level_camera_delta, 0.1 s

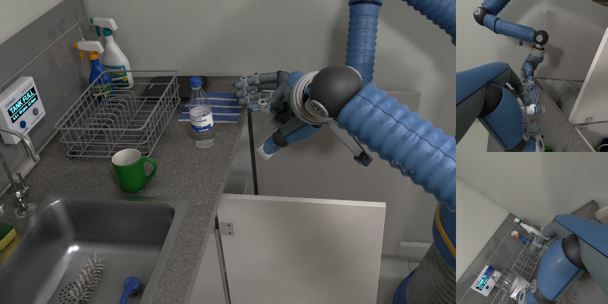R -12 685 1285, -96 1 -27, -27 -2 96, 100, tips 26 11 198, 37 137 200, 7 138 200, -22 139 194. L 32 575 880, -63 71 31, -42 3 -91, 29, tips 29 -37 178, 30 -113 180, 11 -70 119, -19 -65 106. Camera 1719, -6 56 82, 99 10 0

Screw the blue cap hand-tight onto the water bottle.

done
